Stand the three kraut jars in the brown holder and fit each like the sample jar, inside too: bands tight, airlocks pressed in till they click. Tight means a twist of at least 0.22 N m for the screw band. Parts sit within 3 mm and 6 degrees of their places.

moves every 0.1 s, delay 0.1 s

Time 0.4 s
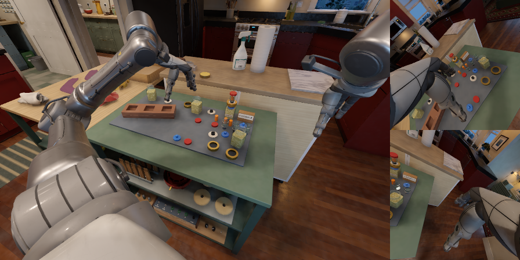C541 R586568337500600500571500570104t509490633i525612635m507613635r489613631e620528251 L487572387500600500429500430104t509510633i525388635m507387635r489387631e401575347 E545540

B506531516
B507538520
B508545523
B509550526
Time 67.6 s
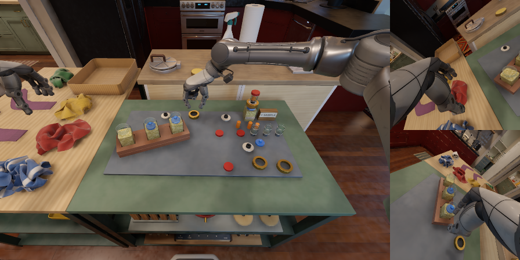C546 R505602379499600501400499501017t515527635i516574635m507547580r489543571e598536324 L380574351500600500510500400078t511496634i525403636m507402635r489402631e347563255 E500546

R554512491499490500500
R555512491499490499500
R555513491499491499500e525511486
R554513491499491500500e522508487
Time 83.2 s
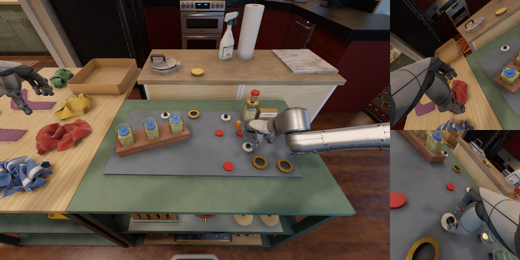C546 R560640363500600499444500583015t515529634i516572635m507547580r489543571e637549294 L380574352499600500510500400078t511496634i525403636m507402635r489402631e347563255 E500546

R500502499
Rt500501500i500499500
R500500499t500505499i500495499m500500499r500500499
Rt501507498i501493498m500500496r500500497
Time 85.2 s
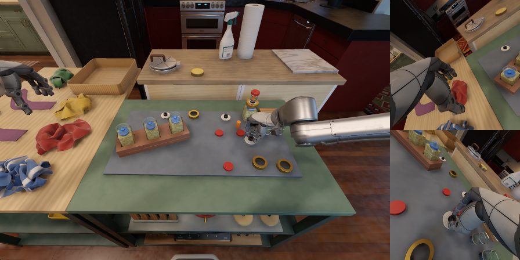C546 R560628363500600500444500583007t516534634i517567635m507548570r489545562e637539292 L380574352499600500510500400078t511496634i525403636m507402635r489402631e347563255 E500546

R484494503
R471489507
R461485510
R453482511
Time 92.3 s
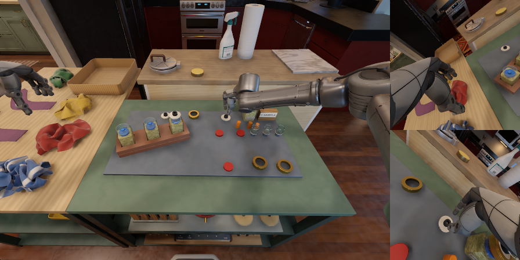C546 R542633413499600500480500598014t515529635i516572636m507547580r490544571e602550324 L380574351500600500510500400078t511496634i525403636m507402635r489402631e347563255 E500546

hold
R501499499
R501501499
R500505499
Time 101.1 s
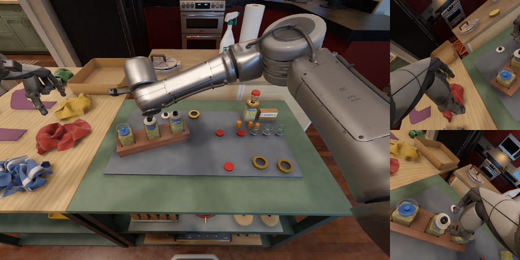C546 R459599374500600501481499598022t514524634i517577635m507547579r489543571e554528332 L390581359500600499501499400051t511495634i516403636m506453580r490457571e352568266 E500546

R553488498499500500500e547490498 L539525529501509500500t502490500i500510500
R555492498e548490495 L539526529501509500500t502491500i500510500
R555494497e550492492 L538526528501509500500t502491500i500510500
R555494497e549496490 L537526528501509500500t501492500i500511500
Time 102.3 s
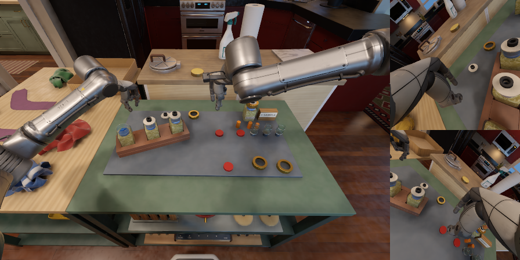C546 R522591372500600500481500598022t514524634i517577635m507547580r489543571e609521314 L434613395499600498463498407015t515472634i517430635m507453580r489457571e380588301 E500546

R554494497e535498469 L537526529501509500500t500498500i499499500m500499500r499500500
R554495498e532498468 L537526528501509500500m500500501r500500501
R551495498 L535524527501508499500i499494501r500500501
R545494498 L531522524502508499500i500498500
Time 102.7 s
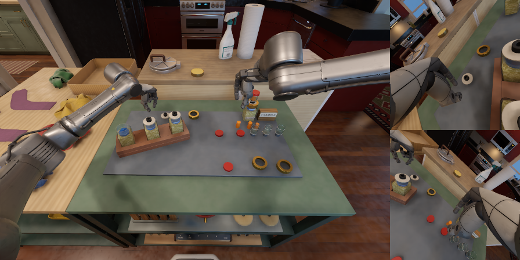C546 R547588371500600500481500598022t514524634i517577635m507547580r489543571e628520297 L451626409499600499450498414013t515470634i516429635m507453580r489457571e398591313 E500546

R533495498 L523517518502506500500
R522496498 L515511512501504500500
R510498498 L506506506
R503498499
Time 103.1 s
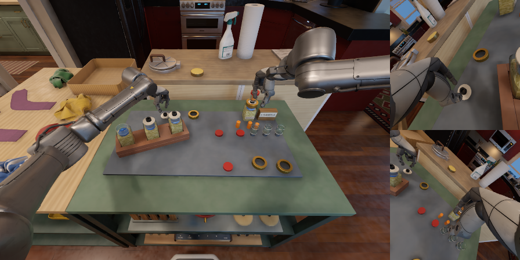C546 R560587371500600500481500598022t514524634i517577635m507547580r489543571e633520289 L460632416499600499443499418014t515471634i516428635m507453581r489457572e407591318 E500546

hold
hold
hold
hold
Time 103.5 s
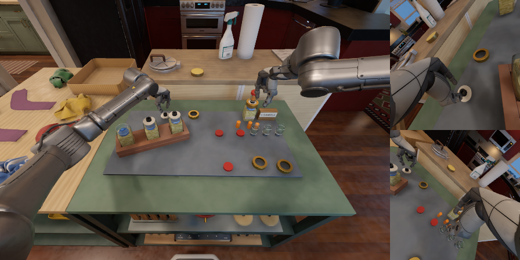C546 R560587371500600500481500598022t514524634i517577635m507547580r489543571e634520289 L460633416499600500443499418014t515471634i516428635m507453581r489457572e407591318 E500546

R498499499
R497499499 L499499499
hold
hold
hold
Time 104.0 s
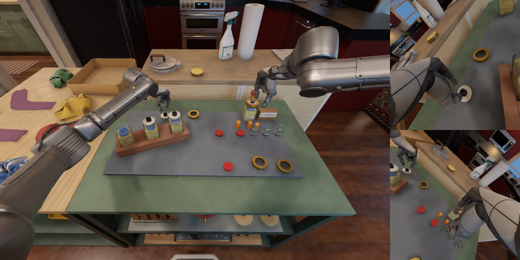C546 R559587371500600500481500598022t514524634i517577635m507547580r489543571e633520290 L460633417500600500443499418014t515471634i516428635m507453581r489457572e407591318 E500546

L499503498
L499507498501500500500
L499513498
L499515498
L499514499
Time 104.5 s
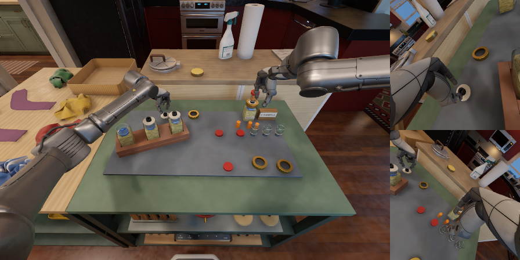C546 R559587371500600500481500598022t514524634i517577635m507547580r489543571e633520290 L460637416500600500443500418014t515471634i516428635m507453581r489457572e408593316 E500546

L499510499t501498500i500501500
L499506499t501495500i500504500
Lt501495500
L500500499i500504500
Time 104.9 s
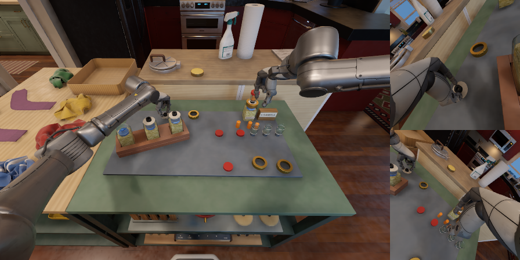C546 R559587371500600500481500598022t514524634i517577635m507547580r489543571e633520290 L459641416499600500443500418011t515469634i517429635m507453580r489457572e408595316 E500546

L500499499500500499500t500497499i500503499m500500499r500500499
Lt501493498i501506498m500500497r500500497
Lt501493498m500500496
Li501506499r500500497
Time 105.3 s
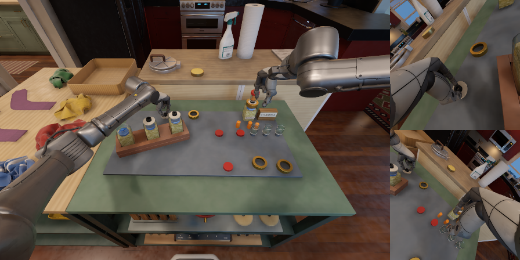C546 R559587371500600500481500598022t514524634i517577635m507547580r489543571e633520290 L460641416500600500443500418007t516466634i517432635m507453579r489457570e408595316 E500546

Lt500494499m500500497r500500497
L499498498t500494499m500500497r500500497
L499493498t500494498m500500497r500500497
L499487499t500494498m500500497r500499497
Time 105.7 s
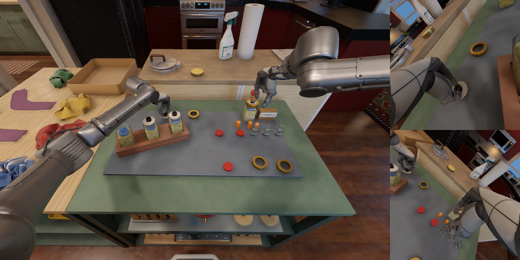C546 R559587371500600500481500598022t514524634i517577635m507547580r489543571e633520290 L459641416500600500443500418006t516465634i517432635m507453575r489457566e408595316 E500546

L500478499
L500473499t500494499m500500497r500499498
L500475499
L500482498t500494499m500499498r500499498
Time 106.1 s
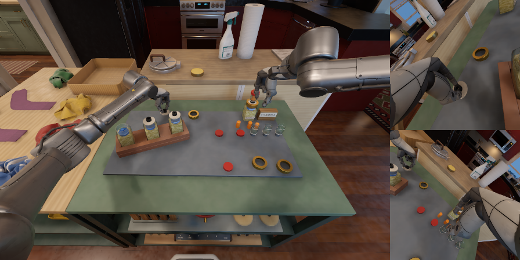C546 R559587371500600500481500598022t514524634i517577635m507547580r489543571e633520290 L459632416500600500443501418006t516465634i517432635m507453571r489455563e406591317 E500546

L500490499
L499496499
hold
hold
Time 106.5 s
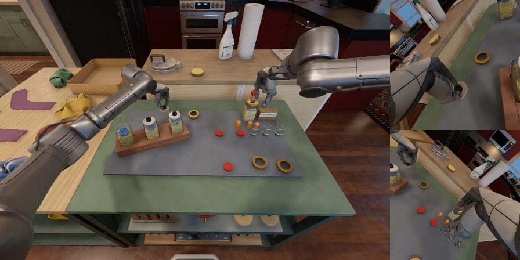C546 R559587371500600500481500598022t514524634i517577635m507547580r489543571e633520290 L459629416500600500443500418007t516465634i517432635m507452570r489455561e406590318 E500546

hold
L496495494500498500500
L492491487500495500500
L486484478501491500500
L482479470501488500500
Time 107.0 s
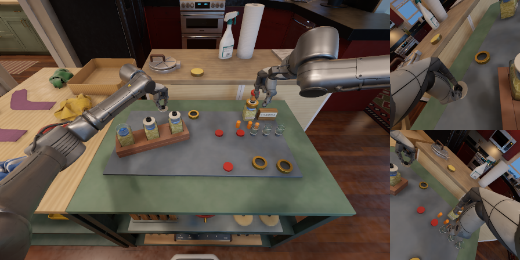C546 R559587371500600500481500598022t514524634i517577635m507547580r489543571e633520289 L457626413500600500447500415007t516465634i517432635m507452570r489455561e400592314 E500546

L478476465500485500500
L476474463499484500500
L475473462499484500500
L475474461500483500500
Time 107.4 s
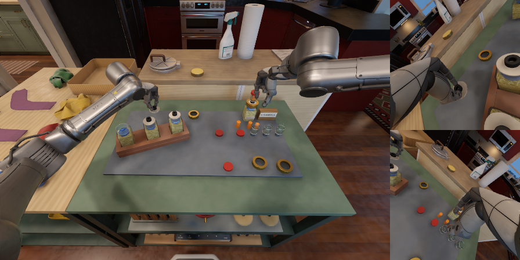C546 R559587371500600500481500598022t514524634i517577635m507547580r489543571e633520290 L448616399500600502467502406007t516465634i517432635m507452570r489455561e388594305 E500546

L475476459499483500500
L474478459499483500500
L474483459499482500500
L474488459499482500500
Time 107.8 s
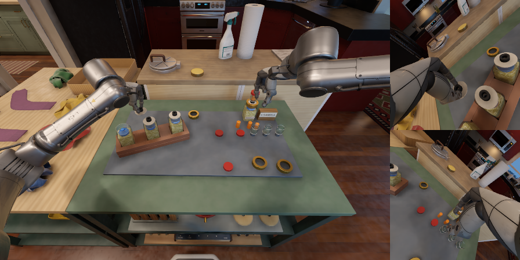C546 R559587371500600500481500598022t514524634i517577635m507547580r489543571e633520290 L438607382500600503491503400007t516465634i517432635m507452570r489455561e378594296 E500546

L475494461499483501500
L477499465499485501500
L484503473499489501500e489502484
L489503482499492500500
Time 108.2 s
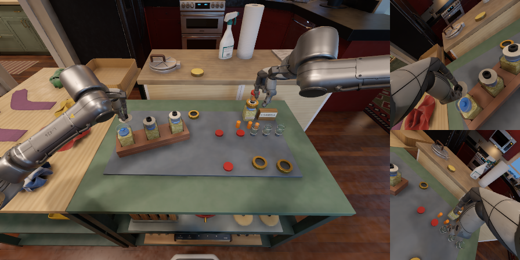C546 R559587371500600500481500598022t514524634i517577635m507547580r489543571e633520290 L428605367500600503514503401007t516465634i517432635m507452570r489455561e372596287 E500546

L495502491
L498501496
hold
L500499499
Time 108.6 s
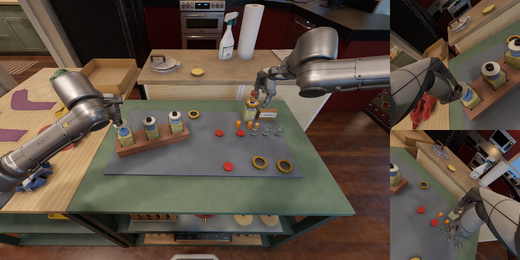C546 R559587371500600500481500598022t514524634i517577635m507547580r489543571e633520290 L426606364500600503519503402007t516465634i517432635m507452570r489455561e371597285 E500546

L500499499
L500502499499500501500
L500506499
L501508499
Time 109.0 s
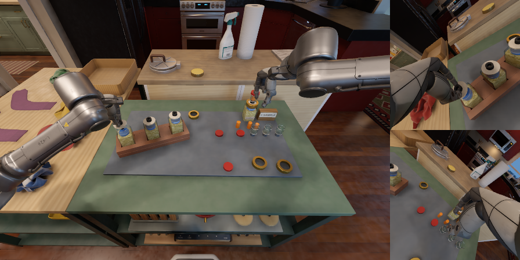C546 R559587371500600500481500598022t514524634i517577635m507547580r489543571e633520290 L426607364499600502519502402007t516465634i517432635m507452570r489455561e371597285 E500546

L500509499
L500508499
L500507499
L500504499
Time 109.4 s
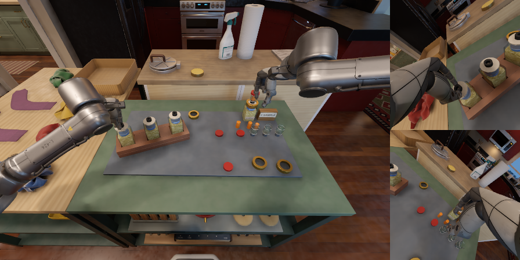C546 R559587371500600500481500598022t514524634i517577635m507547580r489543571e633520290 L426611364499600502519502402006t516465634i517432635m507452570r489455561e371599284 E500546

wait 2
Lt500496499i500505499
Lt500499500i500502500
Lt500501500i500499500
hold
Lt500501500i500499500
Lt500501500i500499500
Lt499503500i500497500
Lt499509500i500494500m500500502r500501503
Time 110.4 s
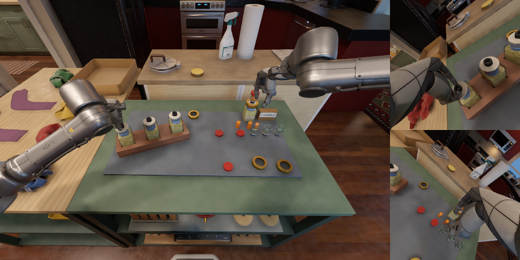C546 R559587371500600500481500598022t514524634i517577635m507547580r489543571e633520290 L426612364499600501519502402009t516467634i517430636m507452570r489455561e371599284 E500546

Lt498512500i499493500m500502504r500501506
Lt498511500m500501504r500501506
Lt500503500m500500507r500501506
Lt500499500m499500506r500501504
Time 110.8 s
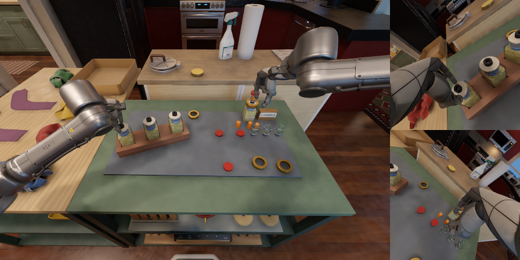C546 R559587371500600500481500598022t514524634i517577635m507547580r489543571e633520290 L426612364499600501519502402024t514478634i516423636m507453574r489456567e371599284 E500546

L500497499t500497500
L500490499m500500502r500500501
L500482499r500500501
L500478499
